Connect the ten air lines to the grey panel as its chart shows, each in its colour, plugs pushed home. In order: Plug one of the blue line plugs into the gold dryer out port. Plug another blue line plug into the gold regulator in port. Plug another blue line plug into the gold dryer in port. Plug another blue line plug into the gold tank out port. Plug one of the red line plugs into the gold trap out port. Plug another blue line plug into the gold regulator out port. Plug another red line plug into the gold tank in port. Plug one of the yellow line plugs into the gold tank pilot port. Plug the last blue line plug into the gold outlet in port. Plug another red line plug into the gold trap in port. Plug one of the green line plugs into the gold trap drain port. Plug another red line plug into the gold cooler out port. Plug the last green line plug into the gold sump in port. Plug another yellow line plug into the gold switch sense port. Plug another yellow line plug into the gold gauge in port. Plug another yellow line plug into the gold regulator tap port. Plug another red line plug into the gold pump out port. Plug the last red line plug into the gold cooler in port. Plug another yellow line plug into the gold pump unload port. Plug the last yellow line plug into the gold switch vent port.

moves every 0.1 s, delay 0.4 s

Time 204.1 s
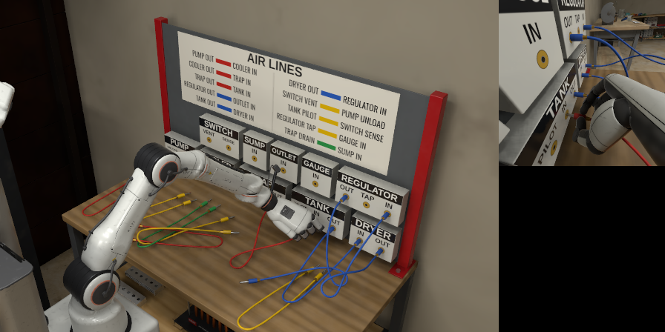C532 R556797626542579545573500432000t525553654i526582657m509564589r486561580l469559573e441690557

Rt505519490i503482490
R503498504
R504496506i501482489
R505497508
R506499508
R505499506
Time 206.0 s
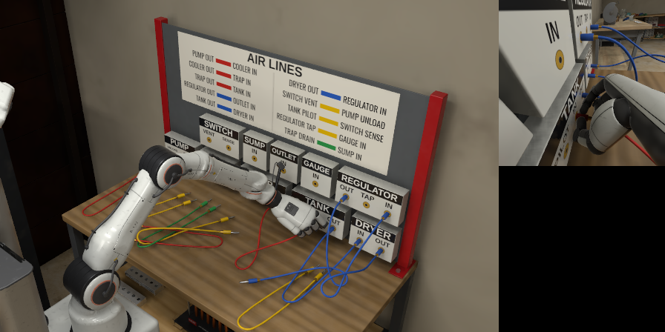C532 R560796630542579545573500432000t524553654i527582656m509564589r486561580l469559573e444693560

Rt500493501i499505500m500499506r500497504l501498503
R499499499t500494500m500498510r500496505l500498504
Ri498502500m500498511r500498509l501497508
R499498499m499500508r500499506l501499504
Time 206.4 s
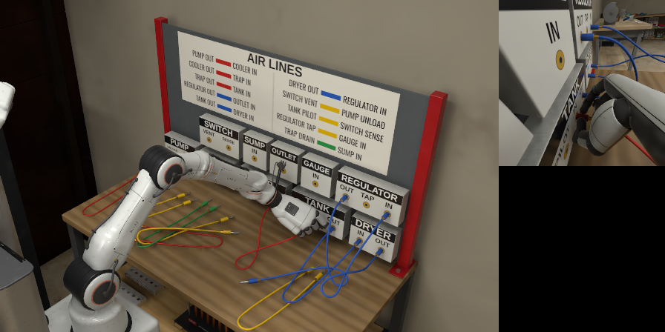C532 R560797630542579545573500432001t524551654i527584656m509564589r486561580l469559573e444693560

R494493494t500494500i498505500m499500506
R486487488500501501500t500491501i499509500r500500503l500500502
R471482486500505501500i499507500r500500503
R457481487500510501500t500496500r500500503l500500502
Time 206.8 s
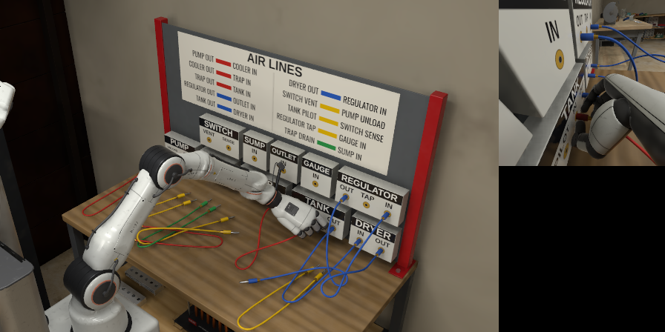C532 R560797630542579545573500432009t524545654i525589656m509561600r486558587l469556579e444693560

R448486493499513502500r500500503l501500502
R444493501499515502500l501500502
R444500507498515502500
R444503510498514503500l500499502
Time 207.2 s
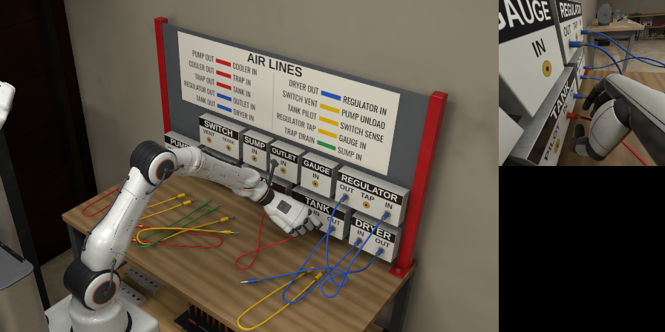C532 R551791626543579543570501428022t524536655i524597656m508561605r486557591l469556582e438687556

R444505511498515503500
R444506513498515502500
R445508514499516502500
R446509515499517502500
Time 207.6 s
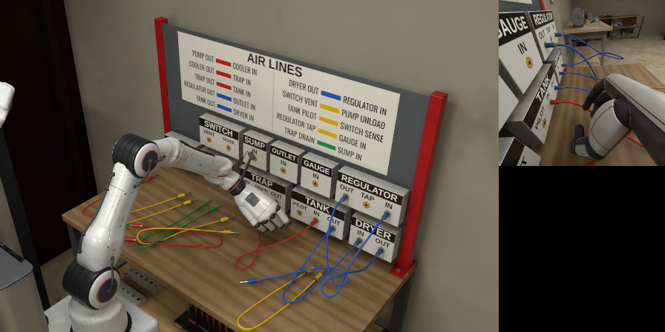C532 R528788625550580532553501415022t524536654i524597656m508561605r486557594l470556584e427683558

R448512514499518502500
R451513514500518502500
R458515512501519503500
R465517511501519503500
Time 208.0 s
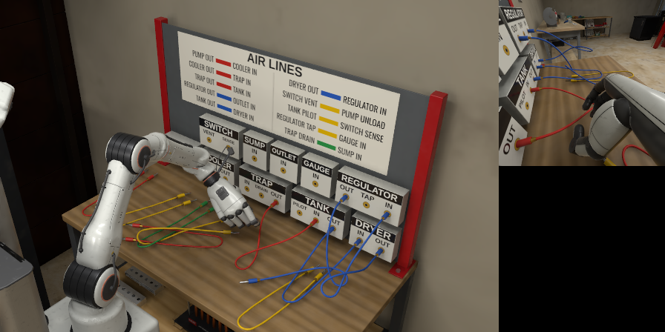C532 R504791630555582518531500405022t524536654i524597656m508561605r486557594l469555585e421686566

R477518507500515502500
R487517504499510502500
R495511501500506502500
hold
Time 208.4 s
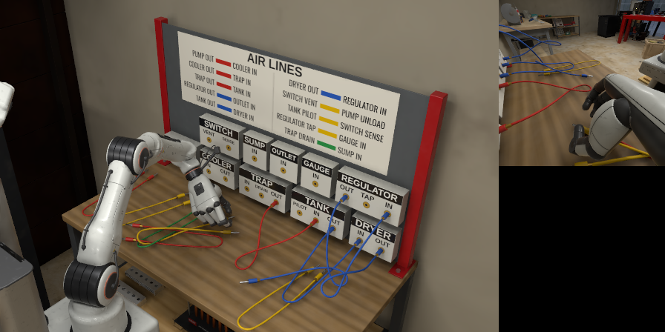C532 R484796635556583502503500400022t524536654i524597656m508561605r486557594l469555585e417695578

R500500499
hold
hold
hold
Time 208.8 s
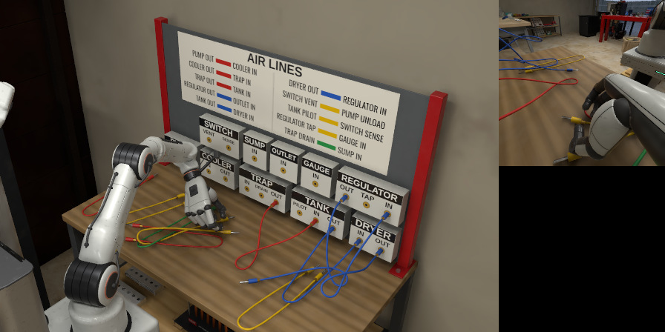C532 R479802637554584494489499401022t524536654i524597656m508561605r486557594l469555585e418704585

R501499499
hold
R501499499
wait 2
R505506493500499500500t500502500i500498500
R508512489t501505500i501495500
R507516490
R503516495t500504500i500495500
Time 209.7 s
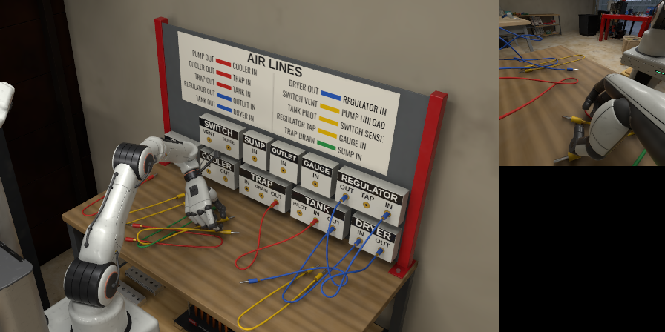C532 R479802637554584494490500401022t524536654i524597656m508561605r486557594l469555585e418704585

R501515497i500497500
R500513498m500501501
R500507498t500498500
Rt500501499i501495498m500501499r500500498l501500498
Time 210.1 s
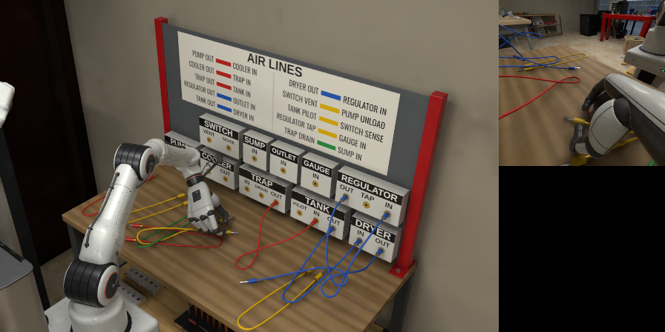C532 R481806634554584494490500400018t524539654i524594657m508561605r486557594l469555585e419704585

Rt500506498i501491497m500500495r500500496l501501496
Rt501510497i502488496r500500496
Rt500500501i499503501m500500503r500500502l500500502
Ri498507503m500500503l500500503
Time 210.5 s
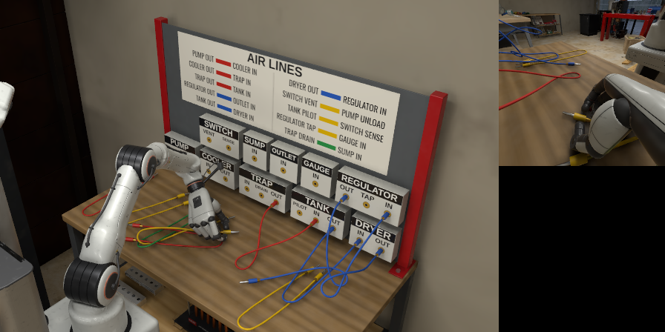C532 R482812633554584494490499400013t524542654i525591656m509562605r486557594l469555585e420706586

Rt499498502i499501503m500500504
Rt500504501l500500501
Rt499506501i500496501
Rt500506500i501495500
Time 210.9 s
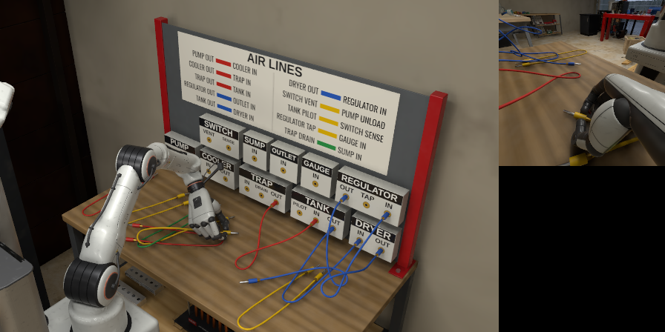C532 R482812633554584494490499400003t525548652i526583654m509561601r486557591l470556582e420707586

Ri501495500
Ri501495500
Rt500500499i500497498
Rt500507497i501491496m500501497r500500497l501500497
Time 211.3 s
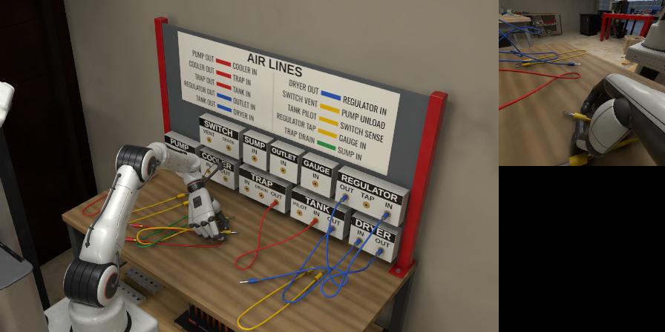C532 R482812633554584494490499400004t525548654i525586657m509561605r486557594l470556585e420706586

Rt501513494i502486493m500500495r500500496
Rt501514494i502485493r500500496l501501496
Rm500500495r499500496l501501496
Ri503486493m500500496r499500496
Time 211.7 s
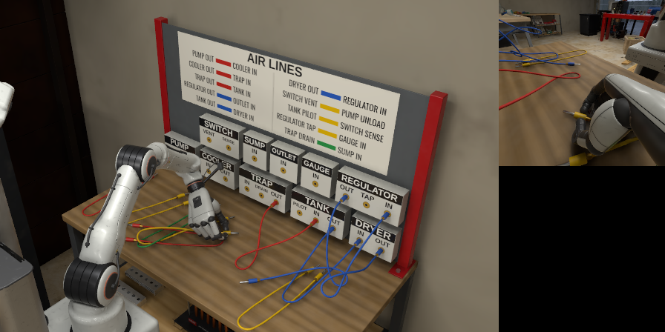C532 R482812633554584494490499400000t525551654i526583657m509561605r486557594l470556585e420706586

Rm500500496r500500496l500501497
Rm500500496r500501496l500501497
hold
R501499499m500500496r500501496l500501497
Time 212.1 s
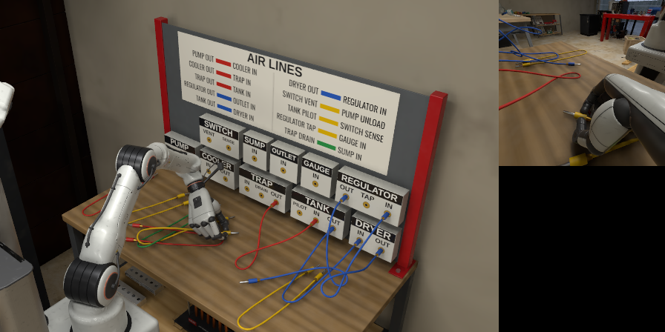C532 R482812633554584494490499400000t525552654i526581656m509562600r486557589l470557580e420706586

R501491499502500499500m500501496r500501496l500501497
R501480499503500499500
R500465499505500498500t501511495i501488494m500501497r499502498l500501498
R498455498505499497500t501507497i501492496m500502498r499502498l500501498
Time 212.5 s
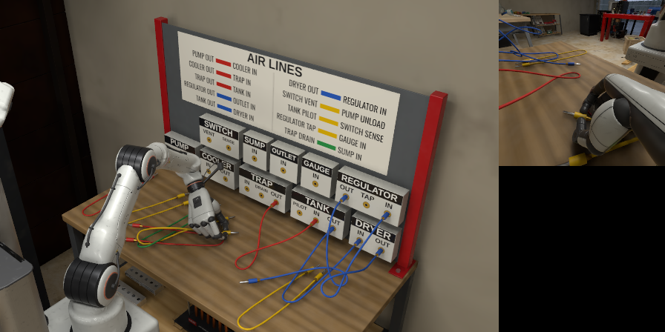C532 R482812633554584494490499400000t525552654i527581656m509562595r486558585l470558577e420707586

R493449497504498494500t501506498i501493497
R487447497501496491500t501508497i502491496m500501500r500502499
R481446497497494486500t501510496i501490495
R476447497495494481500t502511495i502488494
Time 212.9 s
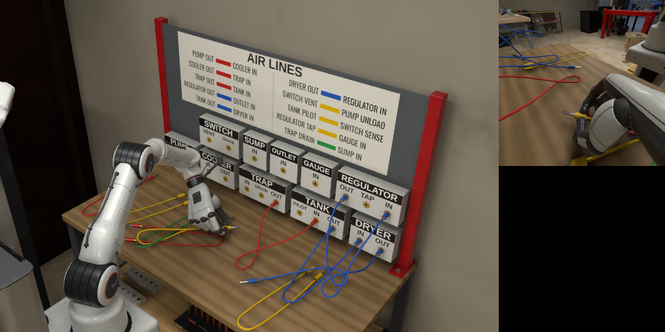C532 R482807633555584497490502400000t524552654i527581656m509563590r486559581l469559573e419701582

R474451497494494477500t502513494i502487493
R474455498494494474500t502514493i503486492
R475457499496494473500
R475459499498494474500i503486493
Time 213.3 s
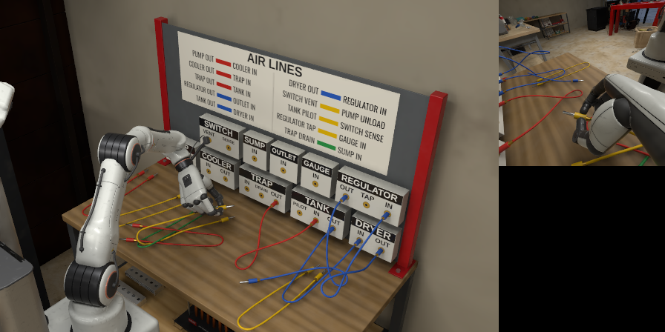C532 R477781633566575504499507400000t524552654i526581656m509564589r486561579l469560572e411688573

R475456500501494474500
R474454501504493475500
R474450502507492478500
R475445504508492483500
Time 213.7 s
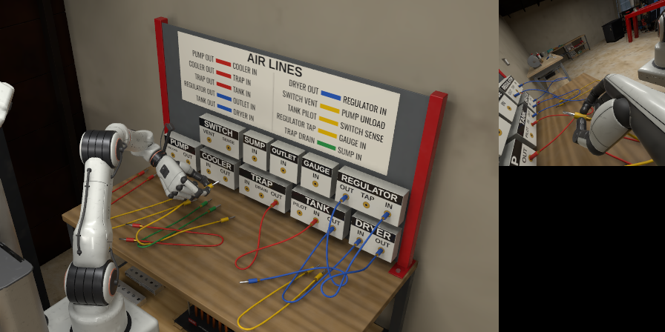C532 R468759633587549509511499401000t524552654i526581656m509564589r486561579l469560572e401684568

R476441506508492490500
R477440507507492495500
R480438509505492499500
R481436510502492502500
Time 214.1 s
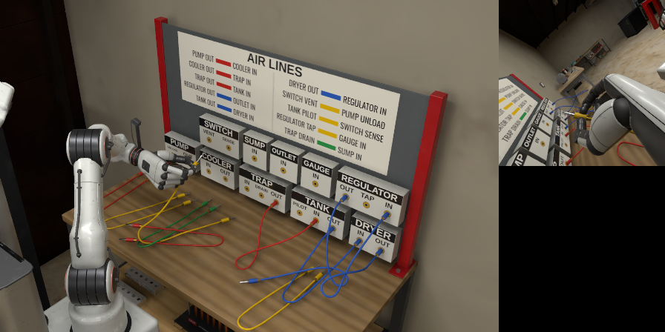C532 R458740634596520520521498402000t524552654i527580656m509564589r486561579l469560572e394680563

R483435511499491504500
R484435511498490506500
R486434511497490508500
R488434511495489508500
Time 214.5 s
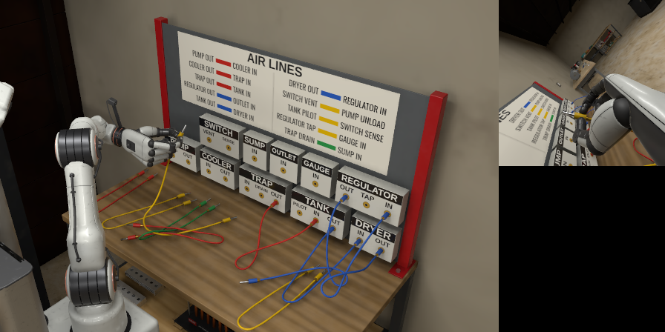C532 R446711639593507536535506407000t524552654i527580656m509564589r486561579l469560572e392674551

R490432510494486507500
R492433508495484507500
R494432505496483506500
R498432502498483505500
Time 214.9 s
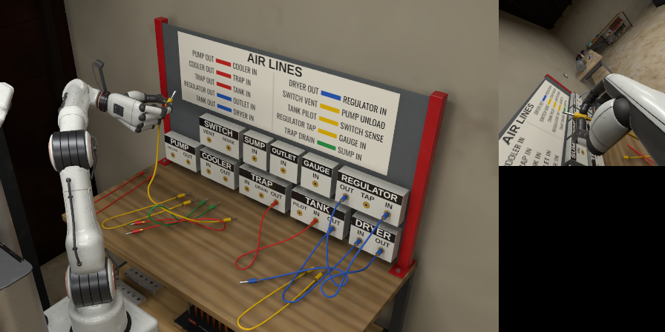C532 R439683644586519547547508412000t524552654i527580656m509564589r486561579l469560572e391671542

R504435494500484504500
R510440485501486503500
R514457478500490501500
R514476477500494500500
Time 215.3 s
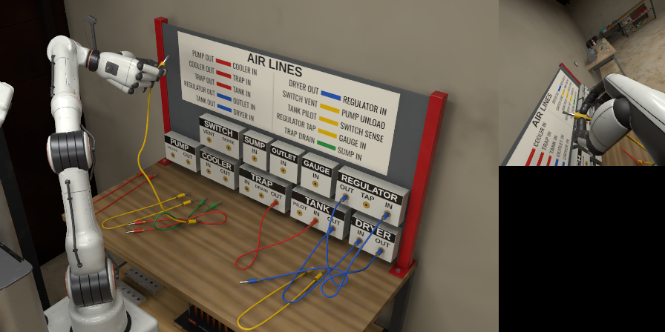C532 R434655649571533562564507423000t524552654i527580656m509564589r486561579l469560572e391670540

R508490486500497499500
hold
R501500500
Rt503512495i501488494
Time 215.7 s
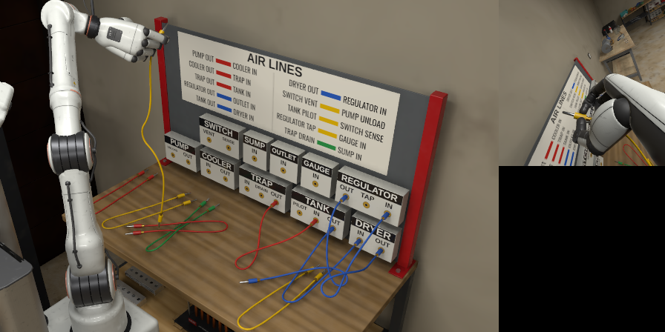C532 R437631645556539573576510436000t524552654i527580656m509564589r486561579l469560572e393669536

Rt502507497i500493496m500500499
Rt502506497i500494497
R501500498
hold
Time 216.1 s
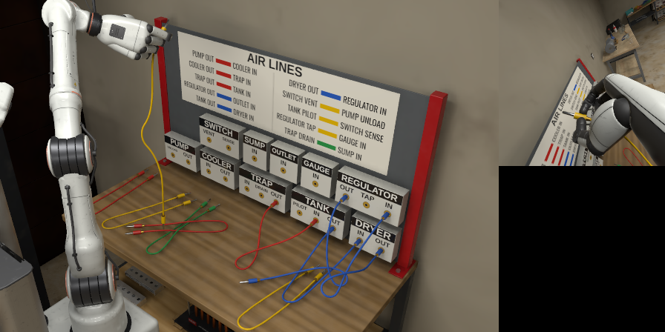C532 R438629642554538575578510439000t524552654i527580657m509564589r486561579l469560572e394668532

Rm500500501
hold
hold
hold
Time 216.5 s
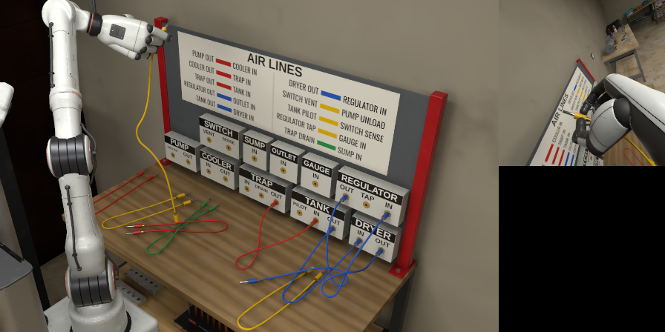C532 R438629642554538575578510438000t525551654i526581657m509564588r486561579l469560572e394668532

hold
hold
hold
hold
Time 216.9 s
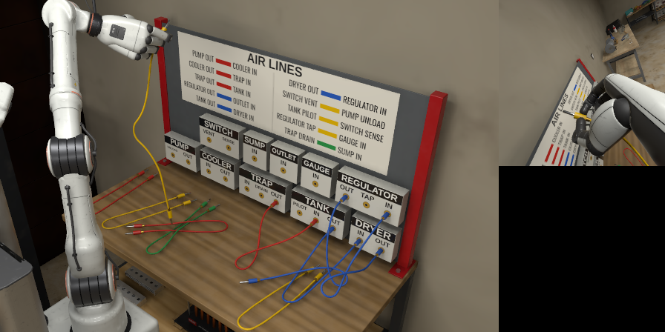C532 R438629642554538575578510438000t525551654i526581657m509564589r486561579l469560572e394668532

hold
hold
hold
hold
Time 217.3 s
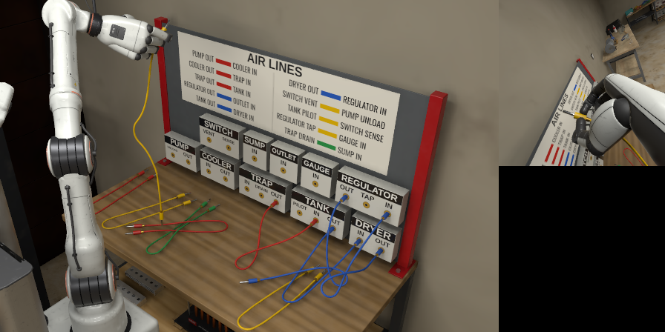C532 R438629642554538575578510438000t525551654i526581657m509564589r486561579l469560572e394668532

hold
hold
hold
hold
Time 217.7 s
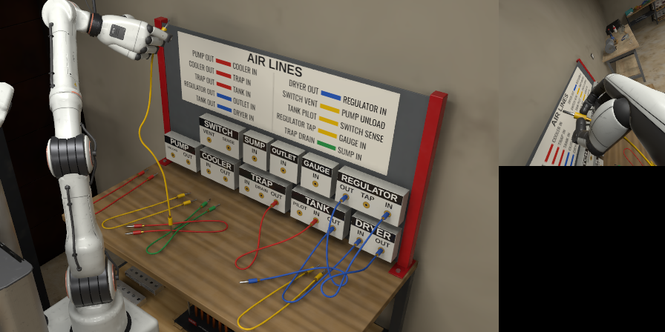C532 R438629642554538575578510438000t525551654i526581657m509564589r486561579l469560572e394668532

hold
R505501490499500500500
R509502479498501500500
R513503465498501500500i501493496
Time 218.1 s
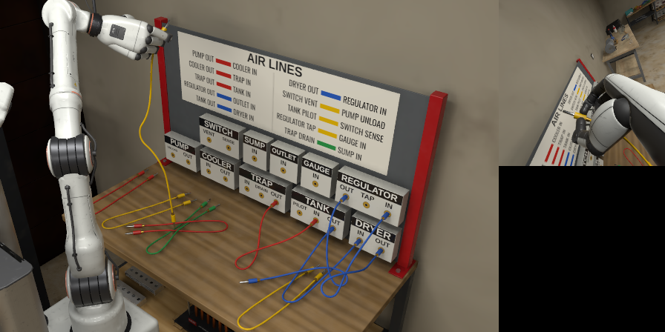C532 R438629642554538575578510438000t525551654i526581657m509564589r486561579l469560572e394668532

R515505457498501500500t501509497i502491496l501500501
R518506452497501499500t501510496i502490495
R520509450497502499500t501512495i502489494
R524512449497503499500t502513494i502487493
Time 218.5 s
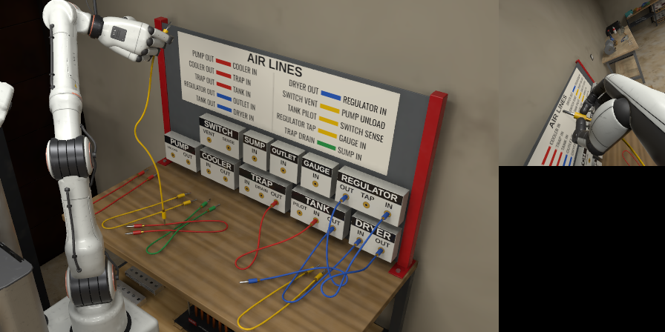C532 R440630638555539574578509438000t525551654i526581657m509564589r486561579l469560572e395667527

R527515449497503498500t502514493i503486492
R531520452496505498500
R536526457495508498500
R541534469492511498500t502514494
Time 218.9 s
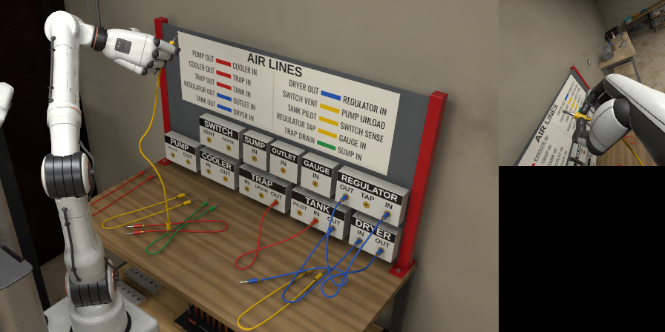C532 R448633618557540572577505437000t525552654i526581657m509564589r486562579l469560572e399667506

R544541482489512499500
R544545496487511500500
R544548505487509501500
R543549512488507502500
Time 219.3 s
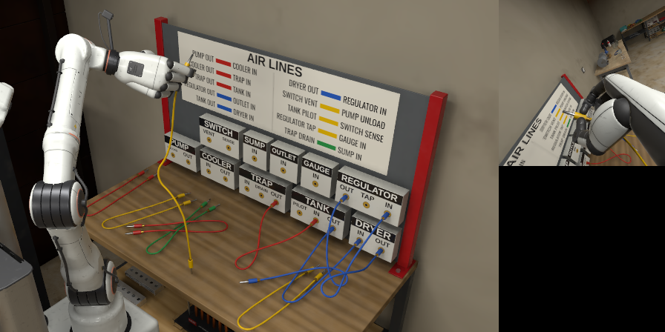C532 R462642597562540567574499432000t525552654i527580656m509564589r486562579l469560572e399671485

R540550516489505503500
R537552519490503503500
R536552519491501504500
R534554520492500505500
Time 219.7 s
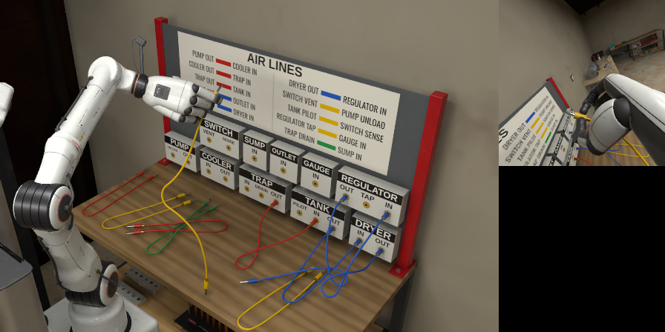C532 R479659592570548553565488425000t525552654i527580656m509564589r486562579l469560572e391671487

R531555519493499506500
R529557518494498506500
R527557516495498507500
R524559515496498508500
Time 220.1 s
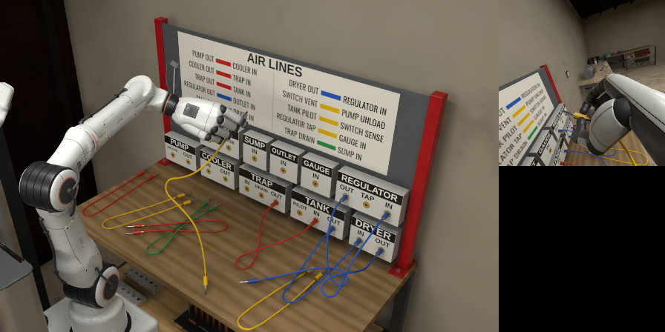C532 R498685600569560540562478425000t525552654i527580656m509564589r486562579l469560572e392667501

R522561513497497508500
R520562510498498508500
R517563508498498508500
R516563508498498509500
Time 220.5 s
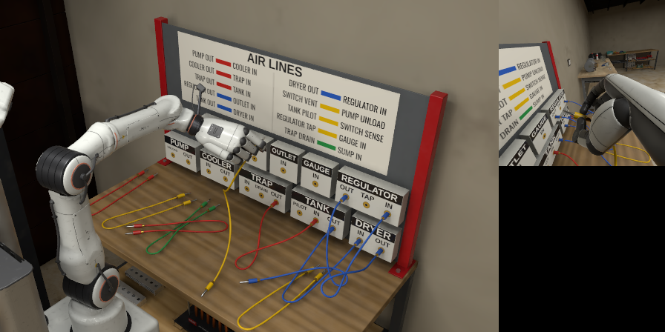C532 R510710607562570535566478428000t525552654i527580656m509564589r486562579l469560572e397666514

R515564507499499509500
R515563507499499509500
R514563507499499509500
R514559509499500508500
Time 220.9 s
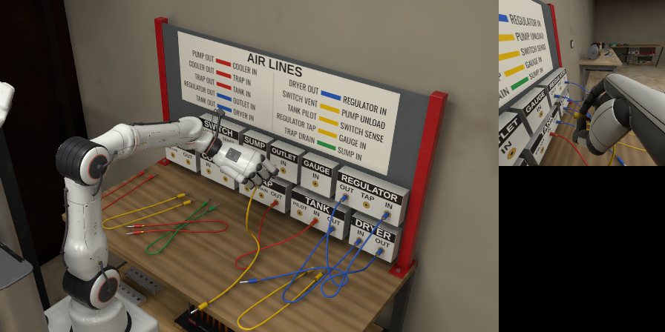C532 R518737612552578534570483431000t525552654i527580656m509564589r486562579l469560572e405667526

R514555510500500507500
R516551513500500506500
R518545516501500505500
R520536522
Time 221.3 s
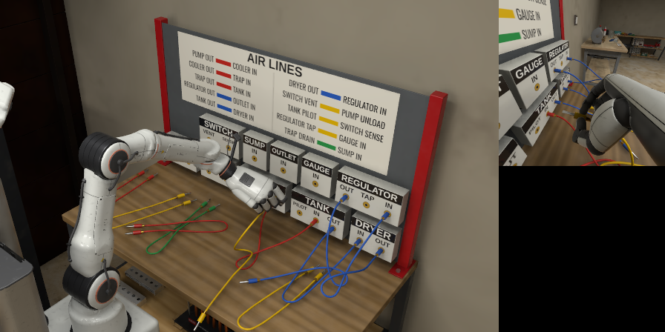C532 R523762614542584533573490432000t525552654i527580656m509564589r486562579l469560572e415671538

R522527525502500501500
R519517522502500500500
R514509516502500499500
R507503509
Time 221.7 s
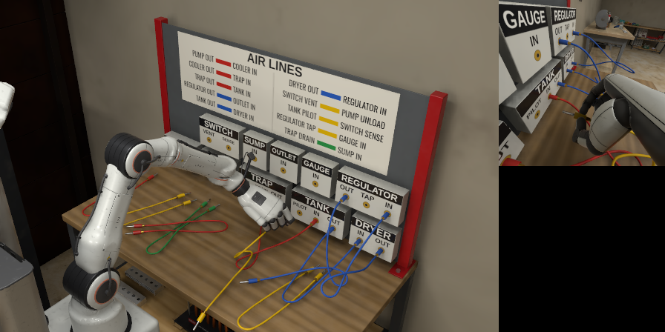C532 R530788620533589533573499432000t524552654i527580656m509564589r486562579l469560572e427678550

hold
R500499501t502513494i502487493
Rt501508497i501491496m500500499l500500499
Rt501506497i501493497
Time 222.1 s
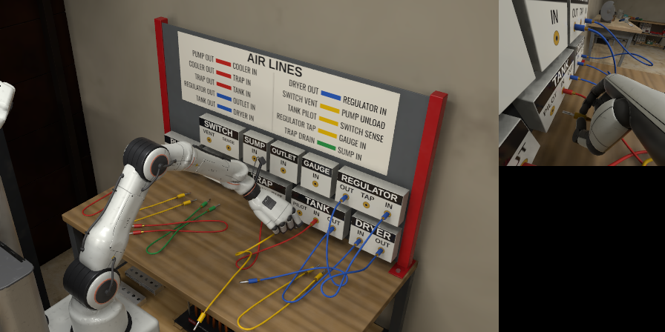C532 R537797629531588534573501432000t524552654i527580656m509564589r486562579l469560572e434687559

hold
Ri501493496l501500500
R499499500m500500501
hold
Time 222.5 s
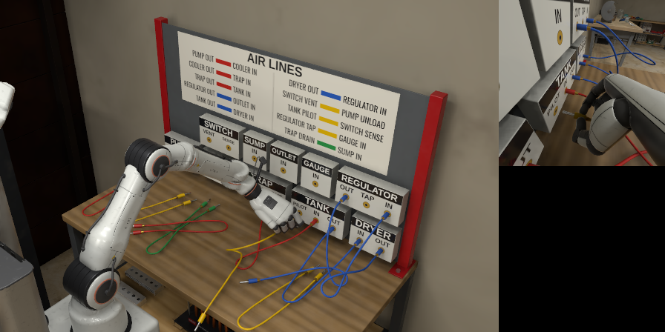C532 R538797631532588535573501432000t524552654i527581657m509564589r486562579l469560572e435687560

hold
hold
hold
R502498502501499499500
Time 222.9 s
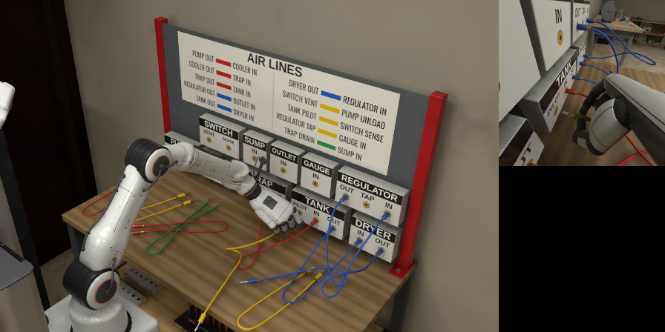C532 R538797631532588535573501432000t524552654i526581657m509564588r486562579l469560571e435687560

R504497504501498499500
R504497505501498499500
R504498505501498499500
R504499505
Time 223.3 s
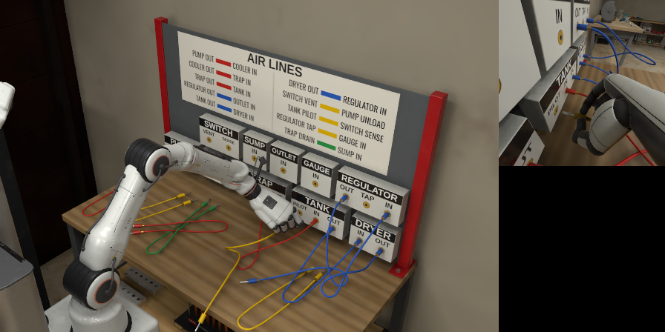C532 R538797631532588535573501432000t524551654i526581657m509564589r486562579l469560571e435687560

R503500503
R502499502
Rt501508497i501491496
Rt502510496i501490495
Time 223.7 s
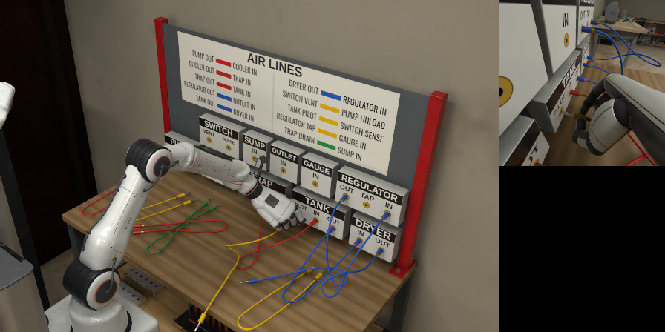C532 R540796634532587537575500434000t524551654i526581657m509564589r486562579l469560571e435688560

Rt503511495i502488494
Rt503513495i502487494
R500498501t504514494i503486493
Rt504515493i503486492
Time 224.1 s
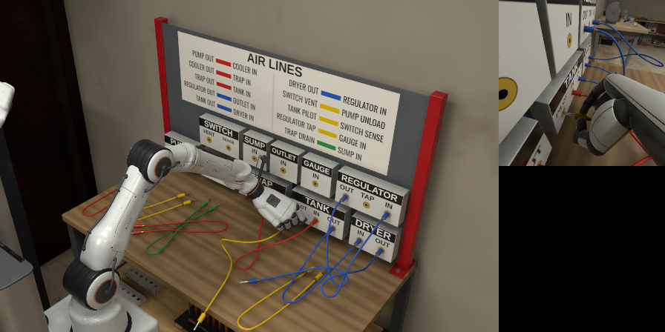C532 R541797634532587537575501434000t523552654i526581657m509564589r486562579l469560572e436689561

R498498498
R496498496
R498500496t502514494i502487494
R500503497499501501500t501509496i501491496m500500499
